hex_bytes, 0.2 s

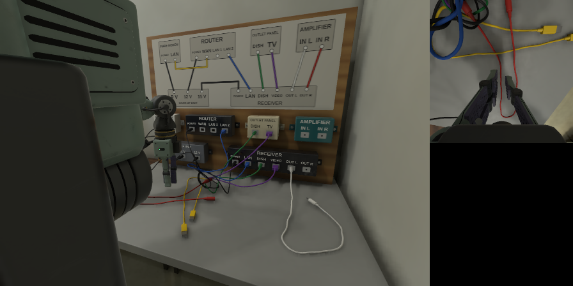R -161 282 601, 0 100 0, -7 0 -100, 15. Base. Camera 1130, 0 25 97, 100 2 0

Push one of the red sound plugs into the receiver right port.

8037E7903800800800DFD800800800
